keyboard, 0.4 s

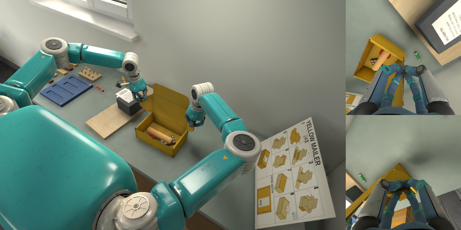R 115 721 645, -6 99 15, -46 10 -88, 2, tips 0 -8 121, 9 0 122, 0 7 122, -8 0 122. L -132 719 802, 16 99 0, -76 12 64, 2, tips 0 8 122, 8 0 121, 0 -8 122, -8 0 121. Base. Camera 1699, 2 72 70, 100 -3 0

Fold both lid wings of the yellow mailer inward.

R> a30 f1 e34 l1 x2 L> d13 f1 s28 q33 x2
